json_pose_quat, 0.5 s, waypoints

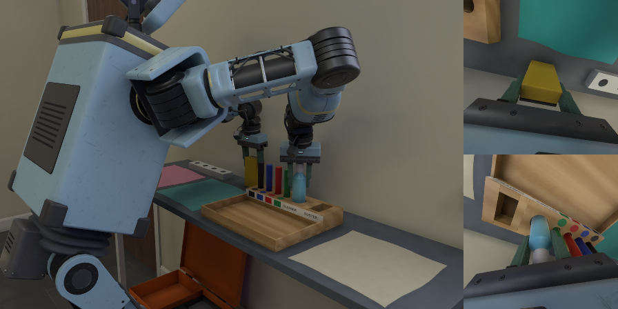R 467 -255 106, 15 11 -98, -64 76 -1, 38. L 557 38 84, 9 0 -100, -1 100 0, 62. Base. Camera -398 -989 452, 62 75 -23, 77 -64 0
{"right": {"position": [0.467, -0.255, 0.106], "rotation": [0.088, -0.342, 0.935, 0.029], "gripper": 0.038}, "left": {"position": [0.557, 0.038, 0.084], "rotation": [0.047, -0.006, 0.999, 0.001], "gripper": 0.062}, "base": [0.000, 0.000, 0.000]}

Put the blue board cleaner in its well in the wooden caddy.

{"right": {"position": [0.468, -0.256, 0.079], "gripper": 0.034}, "left": {"rotation": [0.047, -0.006, 0.999, 0.000], "gripper": 0.058}}
